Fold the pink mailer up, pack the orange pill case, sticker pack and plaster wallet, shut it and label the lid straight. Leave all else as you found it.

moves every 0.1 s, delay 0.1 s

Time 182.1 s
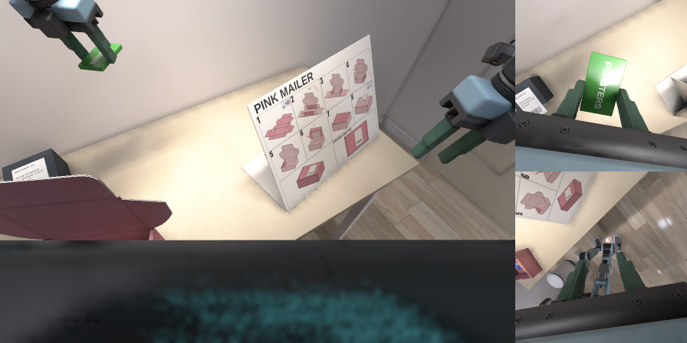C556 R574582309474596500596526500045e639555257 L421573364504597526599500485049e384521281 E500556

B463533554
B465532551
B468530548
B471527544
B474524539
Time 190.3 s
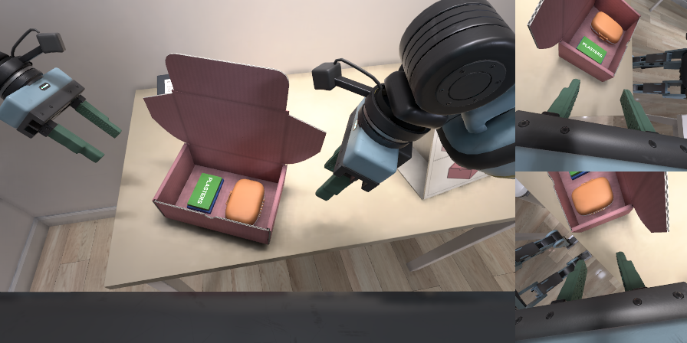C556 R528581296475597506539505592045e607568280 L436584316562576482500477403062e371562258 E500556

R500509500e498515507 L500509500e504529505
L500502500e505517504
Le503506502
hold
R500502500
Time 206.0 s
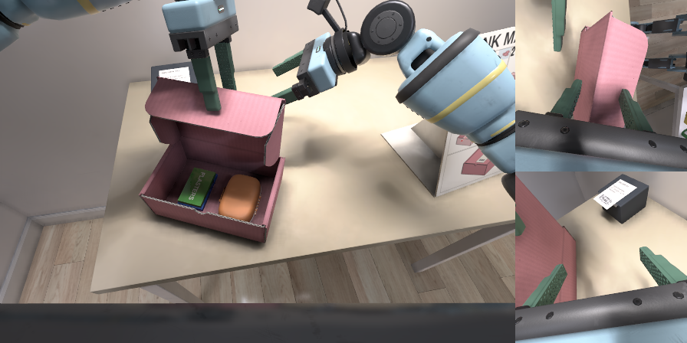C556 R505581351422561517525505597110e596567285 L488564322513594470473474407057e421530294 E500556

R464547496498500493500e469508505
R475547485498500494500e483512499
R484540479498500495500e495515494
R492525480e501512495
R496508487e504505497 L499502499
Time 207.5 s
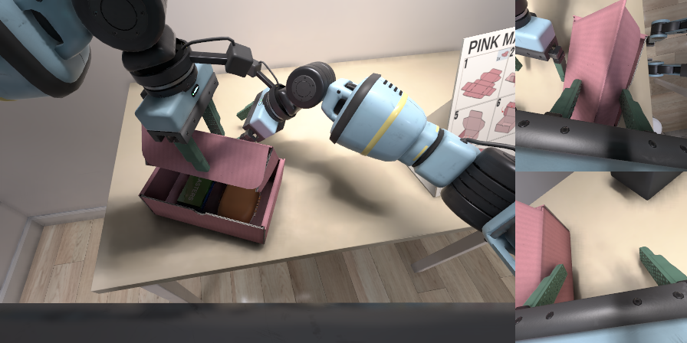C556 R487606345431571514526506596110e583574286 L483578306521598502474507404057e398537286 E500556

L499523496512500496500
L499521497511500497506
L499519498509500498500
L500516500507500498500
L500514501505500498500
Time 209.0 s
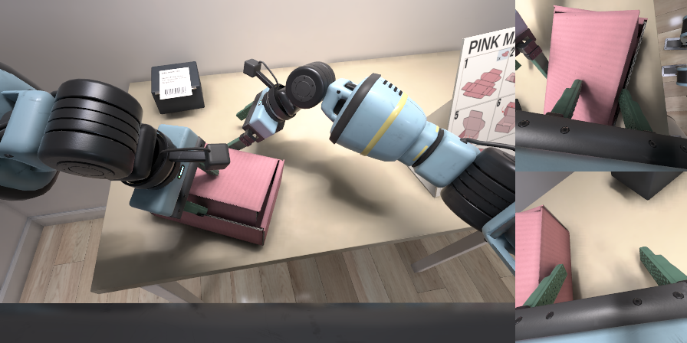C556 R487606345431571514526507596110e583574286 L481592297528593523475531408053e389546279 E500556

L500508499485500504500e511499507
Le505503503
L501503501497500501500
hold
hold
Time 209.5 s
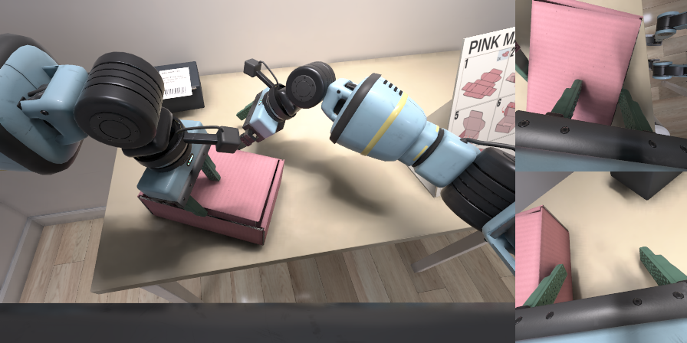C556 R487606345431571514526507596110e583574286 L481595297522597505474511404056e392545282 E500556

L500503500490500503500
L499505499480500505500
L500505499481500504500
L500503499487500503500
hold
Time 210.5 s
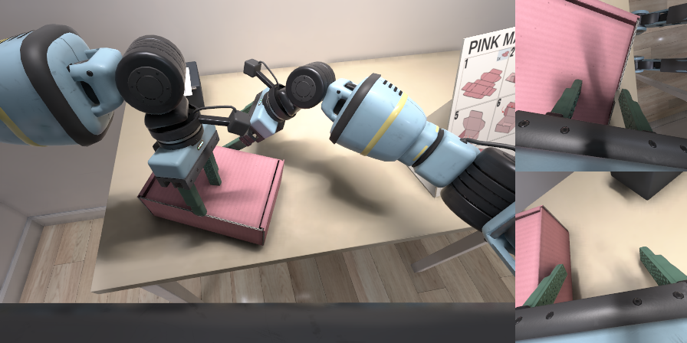C556 R487606345431571514526507596110e583574286 L480596297516597479474484405056e398546285 E500556

L500502499495500501500
L500503499496500501500
hold
hold
R512493503500501500460
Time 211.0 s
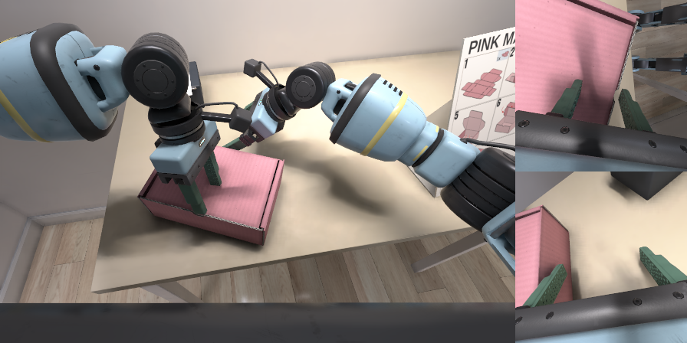C556 R487606345431571514526507596110e583574286 L481596297515596475474480406056e399547286 E500556

R524484507499501498460
R528469508498500493460
R527458506497500488460
R528461506495507488460
R531472507494516490469 L501503500
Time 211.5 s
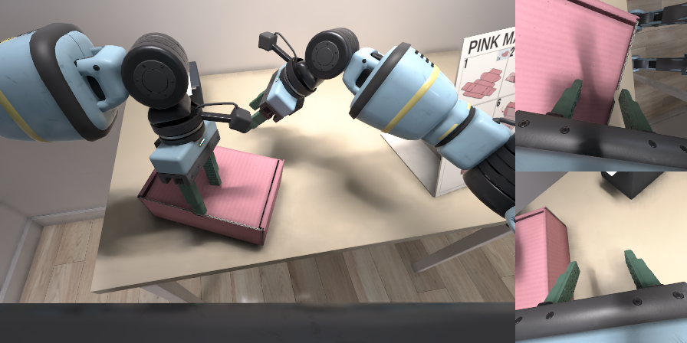C556 R498594347438577513528507596061e588565288 L480596297515596475474480405056e399547286 E500556

R534482508494524493500e519479499 L504504507
R536487510495530494500 L509504515499500498500
R538491510495532495500 L515504525500500497500
R538492510494532495500 L518504533501500496500
R538493509494533495500 L521504537501500496500e524501510
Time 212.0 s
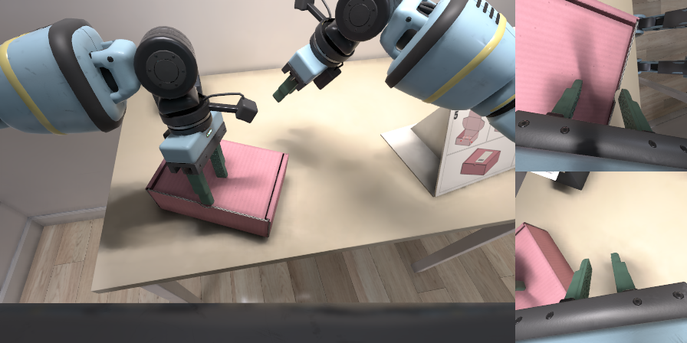C556 R517583352459587528569510572030e597554288 L484596303517595475474480406056e403547288 E500556

R538492508495533495500 L522504538501500496500e526499510
R539492507495532495500 L522504539502500496500
R538491507494532495500 L522505540502500495500
R538492507494533495500 L523504540501500495500
R537492507495532495500e499485502 L522504540501500496500
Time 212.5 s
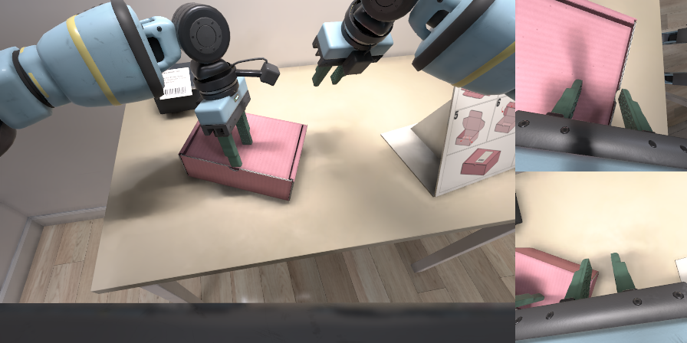C556 R539578355487593536598507517030e602548287 L495596323525594478472485405056e417548293 E500556

R532493505496527496500 L522505539502500496500
R525494504497520497500 L521505537502500496500
R513497502498511498500 L518504532502499496500
R504500501 L514504525501499497500
L507504514
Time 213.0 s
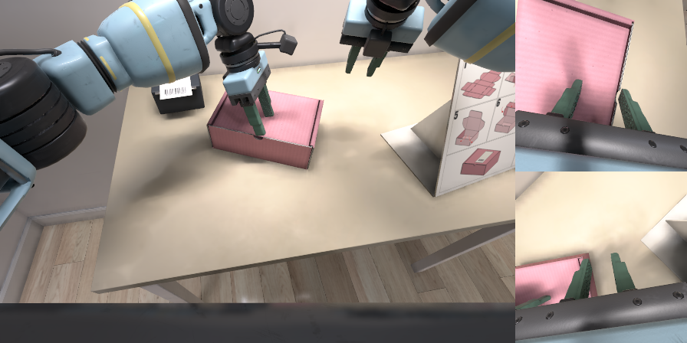C556 R553574357508595530596500473030e601543288 L506597343532592480471490405056e438548296 E500556

L503504505
R500500501500500500500
hold
L500503501
L499498501
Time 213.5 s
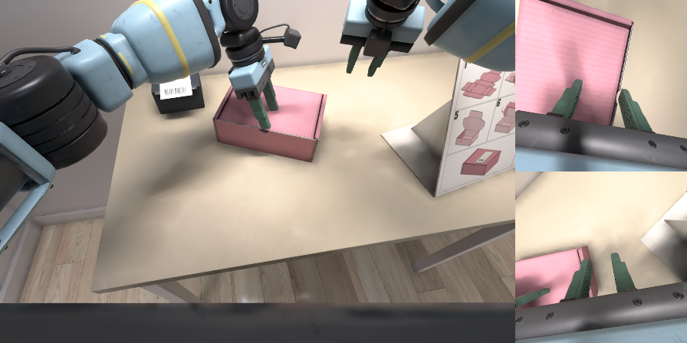C556 R554575357508595530596500473030e601543288 L508597346534592481471491405056e443548296 E500556

L497491500501500501500
L485480502506497502500e473486501
R499500499 L470474504512493503500
L459480506517490505500
L455490509521488506500
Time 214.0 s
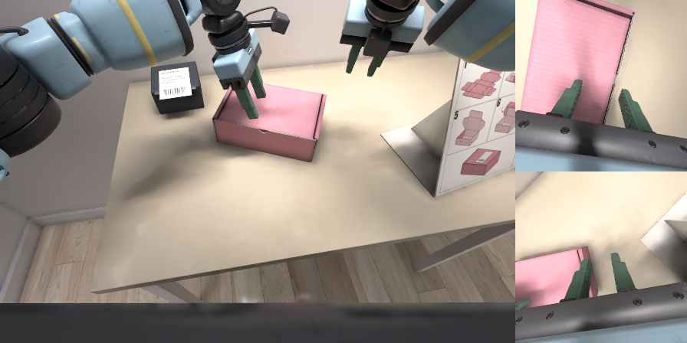C556 R553575357508595530596500473030e601543288 L499588347531595495478502402056e431543296 E500556

L458495510523487506500
L462496509524487507500
L466496508524487507500e468489488
L468496508524487507500
L469496508524487507500
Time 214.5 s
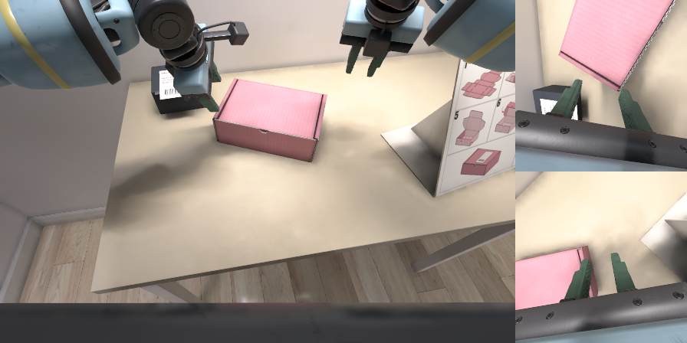C556 R553575357508595530596500473030e601543288 L478585352514589543499544410056e406538289 E500556

L469496508524486507500
L467494508524486507500
L466494507523487507500
L469494505520489506500
L475494503515491504500
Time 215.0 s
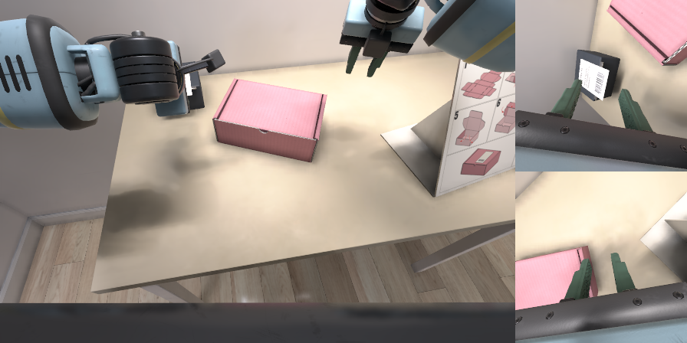C556 R553575357508595530596500473030e601543288 L460582356489562578510578439056e396538284 E500556

L486496502508495502500e497500498
L496499501503498501500
hold
hold
L499509503505500502474
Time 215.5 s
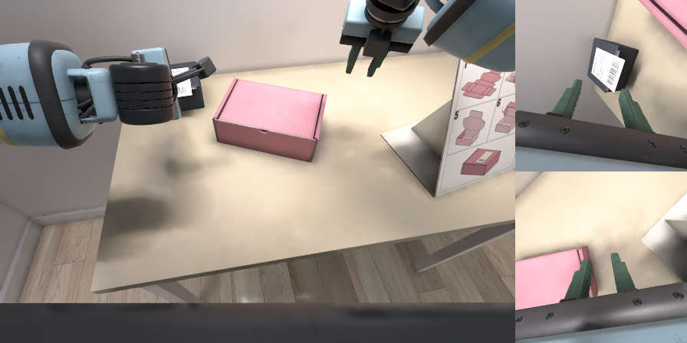C556 R553575357508595530596500473030e601543288 L455581356482553583512585449056e394539283 E500556

L498518506511500503500
L498526508515500504500
L498528509519500504500
L498527510519500504500e511526503
L497523512516500504500
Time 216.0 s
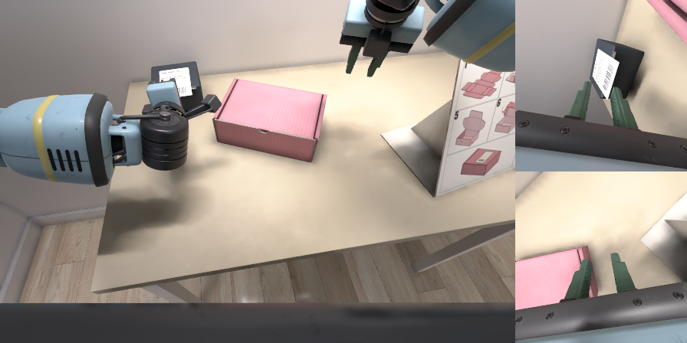C556 R553575357508595530596500473030e601543288 L454593360479529593506596472030e397549284 E500556

L497514515509500502500
L496508517
L497503516
L497502512
L498501507
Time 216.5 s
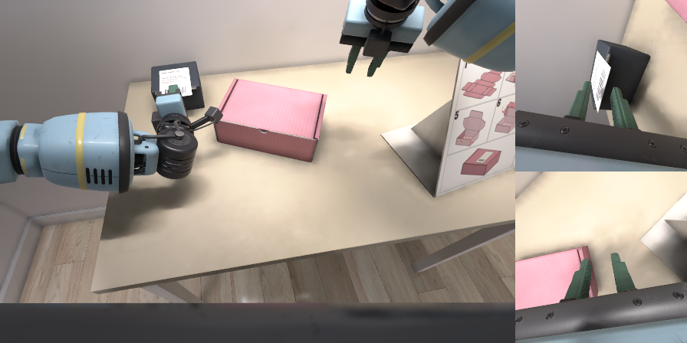C556 R553575357508595530596500473030e601543288 L452598368478518596504598483030e401556285 E500556

hold
hold
hold
L500500500500500500470
hold
hold
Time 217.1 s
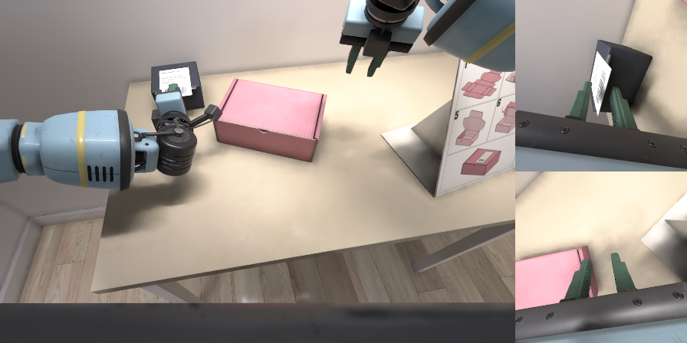C556 R553575357508595530596500473030e601543288 L452599369478518596504598483022e401556285 E500556

hold
hold
hold
R496503501 L500499499
R489507501 L501493497
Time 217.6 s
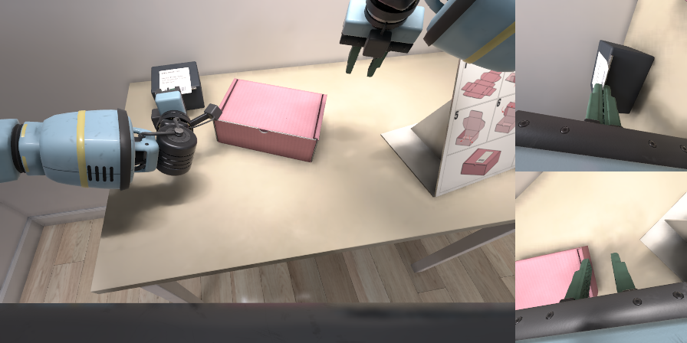C556 R553575357508595530596500473030e601543288 L452598369478517596504599483000e401556286 E500556

R488508501 L502478493500500500500e495486500
R494504500 L503461488502500501500e492478500
L512459485502502501500e494480500
R500500500 L530472482502506500500e503489503
L545484481501512500500e510494506
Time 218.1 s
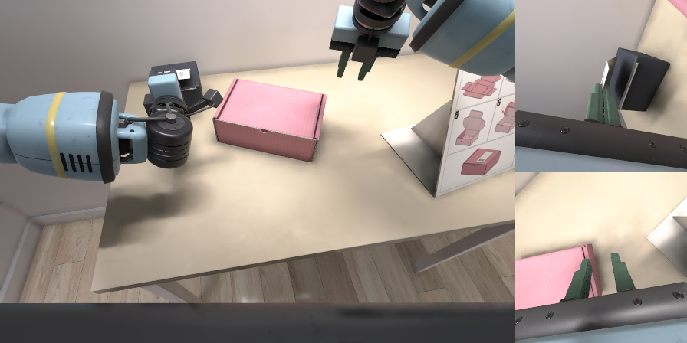C556 R550577358508595530596500473030e598544289 L456583364481515597503599485000e399549286 E500556

L557494480500519500500e511498506
L562499481500522500500e515499507
L563501482501520500500e523499510
L563504483500516500500e531503512
L562506483500512500500e536508512
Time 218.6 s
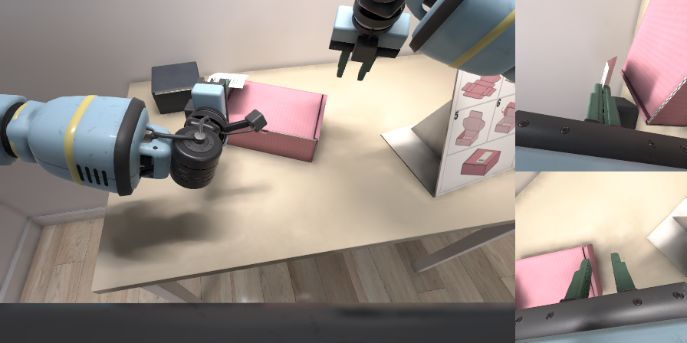C556 R550577358508595530596500473030e598544289 L488581353514514598497599486000e407547290 E500556

L555506485500509500500e537508510
L545505487500506500500e532507507
L529503491500504499500e522504504
L512501496e509502501
Le501501500
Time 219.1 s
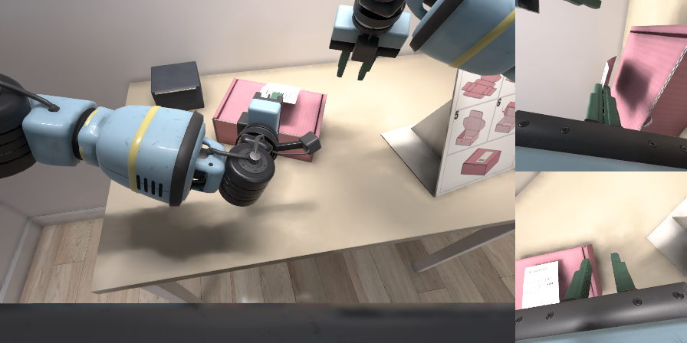C556 R550577358508595530596500473030e598544289 L512583346527514595496599486000e424550294 E500556

hold
hold
R490500503 L500503500
R479502507 L500507499
R468504511 L499511498500501500500
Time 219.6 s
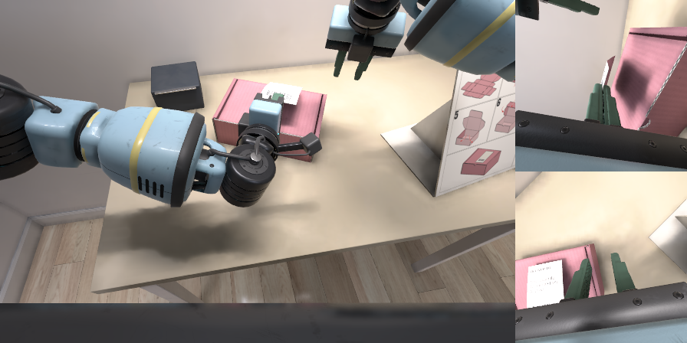C556 R546577359508595530596500473030e597544290 L512584346527514595496599486000e424551294 E500556

R463505513 L498512498
R460505513 L499510499500501500500
R461505513e459494509 L500507499
R464507513 L500506499
R469511511 L500506499
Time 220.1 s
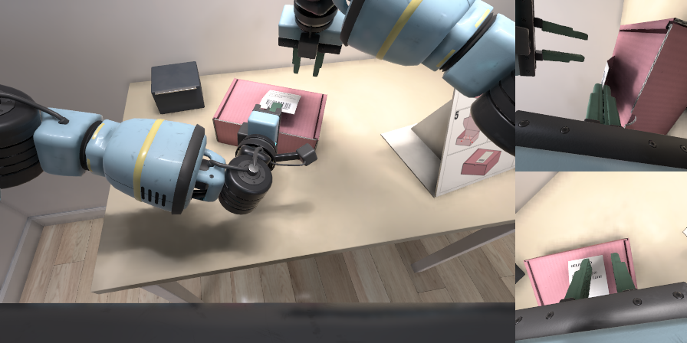C556 R526580366509595529596500473030e577543295 L512589346528514595496599487000e424554293 E500556

R479523507 L500506499
R491532503 L500505500
R499529501 L500505500
R500520500 L500505499
R500514499 L500505499
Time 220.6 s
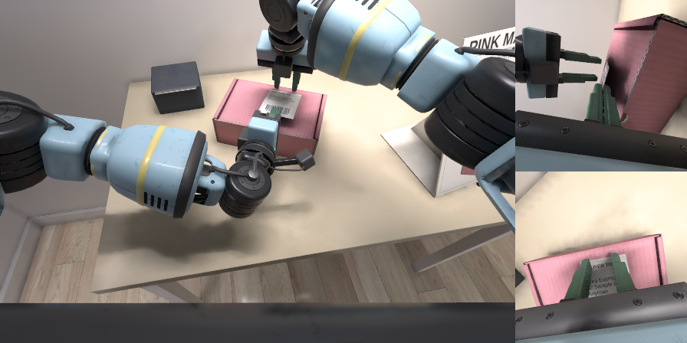C556 R519593368508595529596500473030e566548296 L512592345528514595496599487000e424556293 E500556

R500511500 L500504500
hold
R501505500
hold
hold
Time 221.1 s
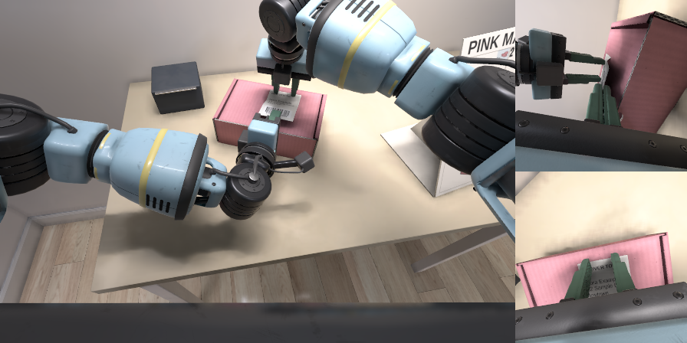C556 R519596368508595530596500473030e566551295 L512593346528514595496599486000e425557293 E500556

L500497499500500500514
L499495497
L497496489
L492498483e492497499
L482498486e483494498
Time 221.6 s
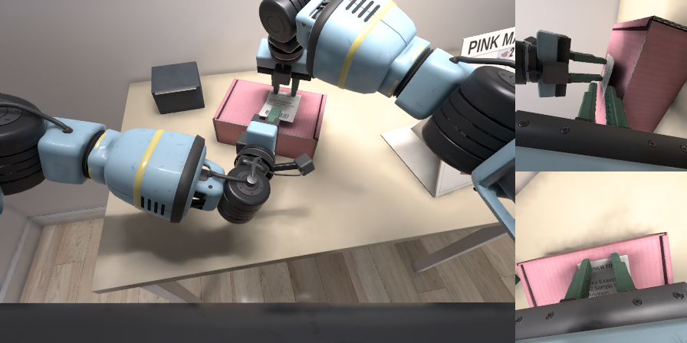C556 R519596368508595530596500473030e566551296 L511592342528514595496599486014e424557293 E500556

L472496493e473493495
L465496499e466492492
R501504501 L462495503e463489490
R501498501 L461495504e461490487
R500493499 L461495505e462489485
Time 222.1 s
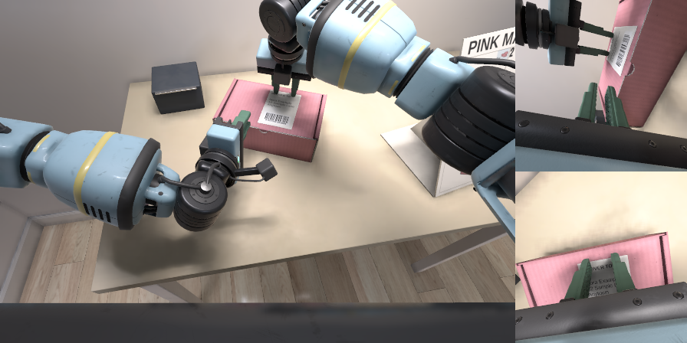C556 R519596368508595530596500473030e567551296 L493590339528514595496599486014e409553290 E500556

R496492486 L461495505e464488483
R493497474 L462495503e465489481
R495505481 L468495503e470492482
R499511495 L476497502e479494486
R500509501 L486499502
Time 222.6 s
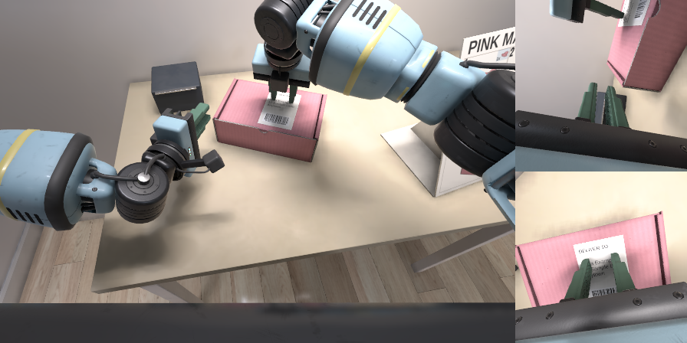C556 R517595361509595530596500473030e571551295 L474587341528514595496599486014e390547280 E500556

hold
R500498501
R499493498e501493501
R496492486 L500500501
R494496476
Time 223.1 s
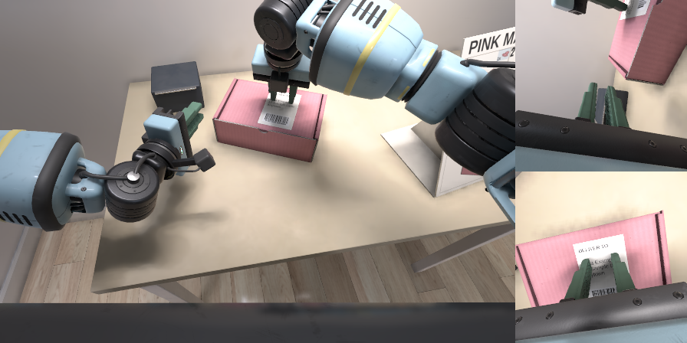C556 R516594360508595530596500473030e571551295 L472587341528514595496599486014e387546278 E500556

R496505483
R498511495
R500510501
L500500500
R500498501
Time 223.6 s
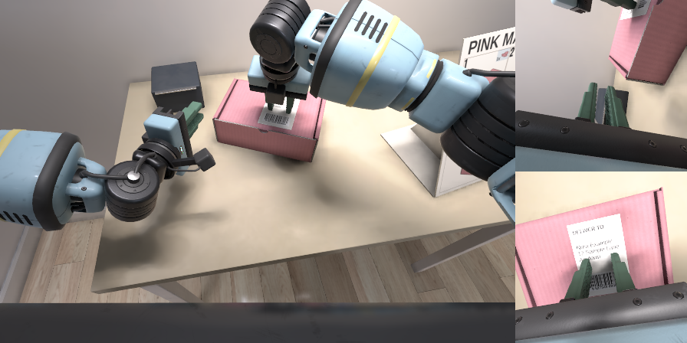C556 R515596355509595530596500473030e573553295 L472587342528514595496599487014e387546278 E500556

R499493498
R496492486
R493497475
R495505482
R499510495
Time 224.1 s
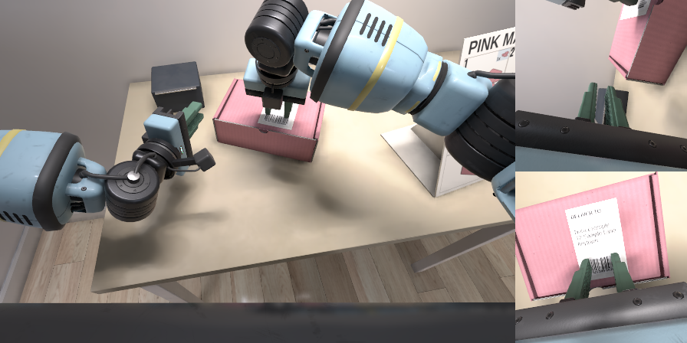C556 R513595348508595530596500473030e575553294 L472587342528514595496599487014e387546278 E500556

R500509501
R500504501
hold
hold
R500495500e501494501 L500501501500500500540
R501484498e504489501 L500500500500500500540
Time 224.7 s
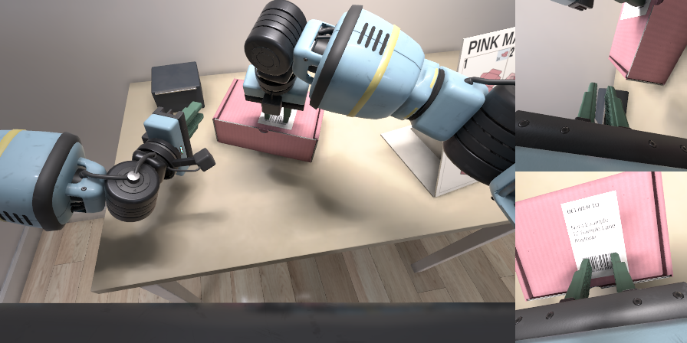C556 R513597348509595530596500473030e575555294 L472587342528514595496599487014e387546278 E500556

R507469492500500501500e510485501 L500499500500500500540
R517462485499500501500e520484499 L500499500500500500530
R533468479498500502500e535490494
R545478474497499503500e550494487
R551483471497499504500e558486481
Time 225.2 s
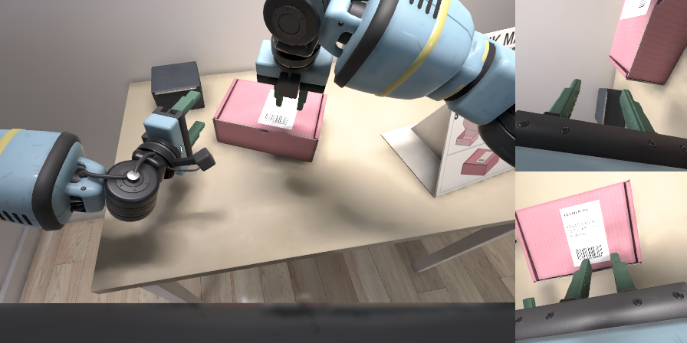C556 R521582341507595529596501473030e585548293 L472586342528514595496599486060e387546278 E500556

R552483470497500504500e557487476
R551483470496500503500e551493473
R549484472496499503500e547496470
R542486476497499503500 L500501500
R533489482498500502500
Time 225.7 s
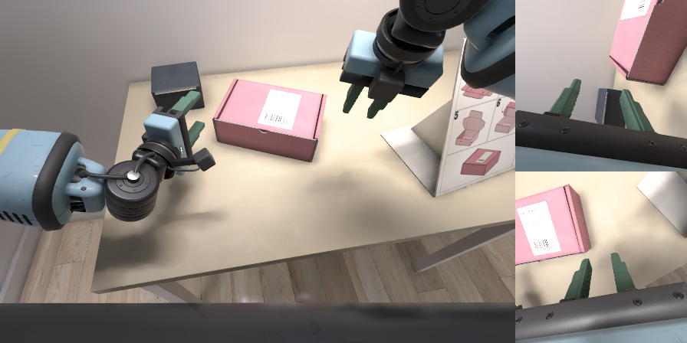C556 R548572325500597524596507474030e614544280 L472587342528514595496599486060e387546278 E500556

R518495490
R506499497499500500500
hold
hold
L490492499
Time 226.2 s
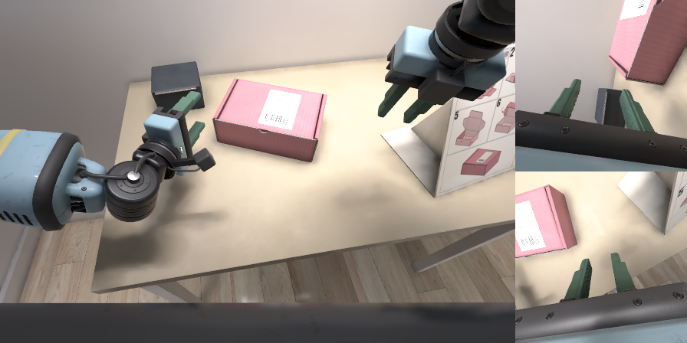C556 R557570320498597523596508474030e622543273 L472587342528514595496599486060e387546278 E500556

L479483497
L470476496
L465472496e468481468
L468474497e474481470
L476480497
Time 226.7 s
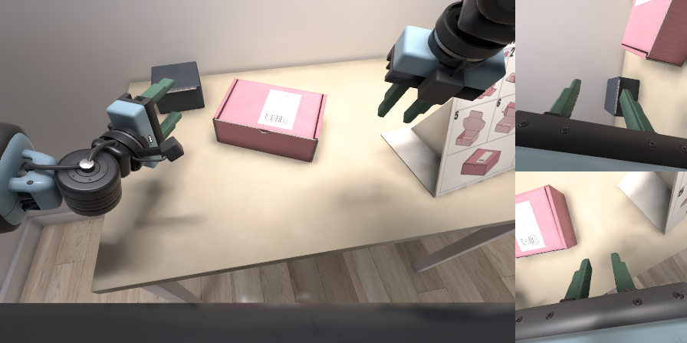C556 R557570320498597522596508474030e622543273 L459577340528514595496599486060e376540268 E500556

R500500500 L487490498
L496497500
hold
hold
hold
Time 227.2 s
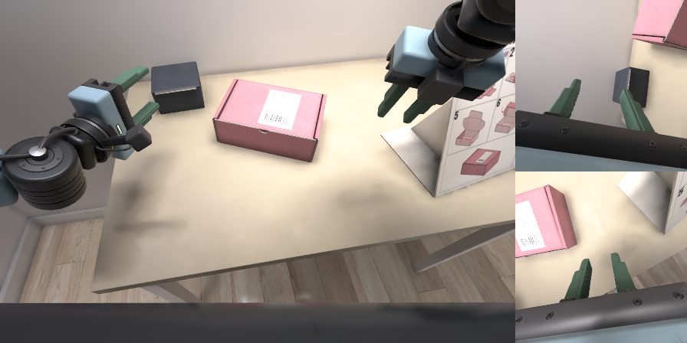C556 R557570320498597522596508474030e622543273 L453572339528514595496599486060e370537261 E500556

hold
hold
hold
hold
hold
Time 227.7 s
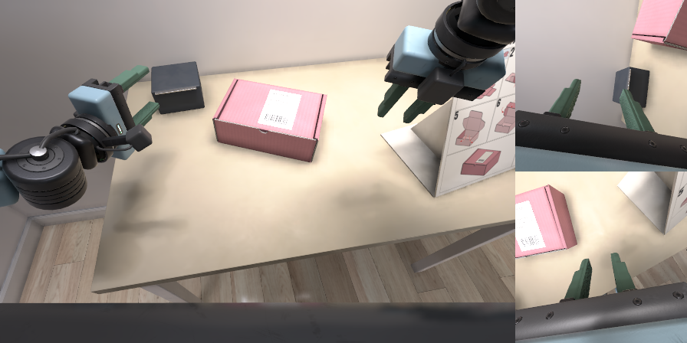C556 R557570320498597522596508474030e622543273 L453572339528514595496599486060e370537261 E500556

hold
hold
hold
hold
hold
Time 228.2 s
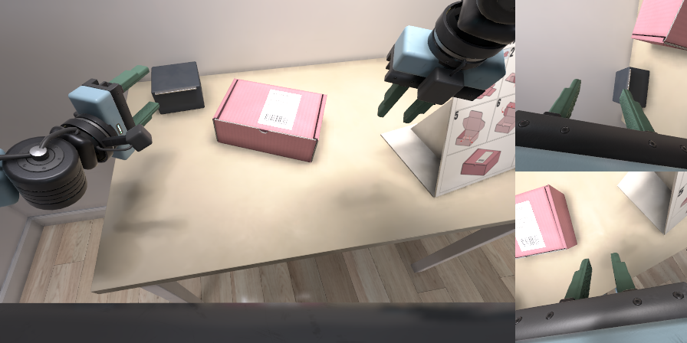C556 R557570320498597522596508474030e622543273 L453572339528514595496599486060e370537261 E500556

done
